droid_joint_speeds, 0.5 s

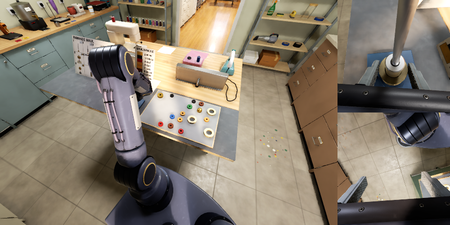R joints -32 -30 -3 104 -21 115 22, 179 -279 350, 0 0 -100, 0 100 0, 110. L joints 15 25 -23 106 -82 43 -59, 369 590 73, -2 71 -71, 100 3 -1, 57. Torso joints 505. Camera 33 44 653, 51 36 -78, 57 -82 0

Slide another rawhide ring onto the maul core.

[0.00, 0.00, 0.00, 0.00, 0.00, 0.00, 0.00, 0.00, -0.03, -0.01, 0.01, 0.03, 0.00, 0.03, 0.03, 0.38, 0.000]
